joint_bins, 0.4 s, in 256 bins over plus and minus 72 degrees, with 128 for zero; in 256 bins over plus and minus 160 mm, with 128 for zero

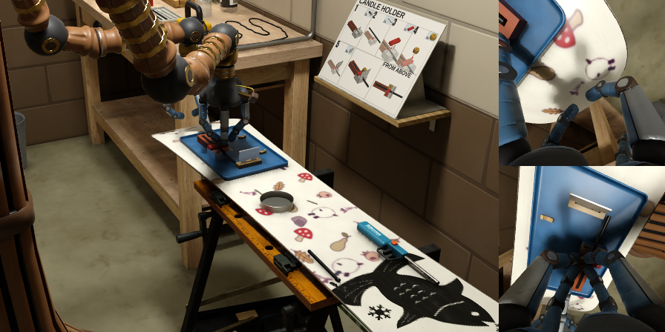R joints -14 25 -27 69 11 -92 -107, 620 89 845, 0 0 -100, -83 56 0, 19, tips 0 -19 179, 19 0 178, 0 20 178, -20 0 178. L joints 46 22 -58 77 11 -89 3, 655 334 815, 2 14 -99, -99 12 0, 26, tips 0 23 163, 146 0 158, 0 -23 163, -142 0 161. Torso joints 570. Base. Camera -425 -1400 1654, 54 71 -44, 80 -60 0

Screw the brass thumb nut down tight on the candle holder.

120 126 142 128 123 128 202 5 128 128 128 128 128 128 128 128 128 128 128 128 128 128 128 128 128 128 128 34 128 128 128 128 128 128 128 128 128 128 128 128 128 128 128 128
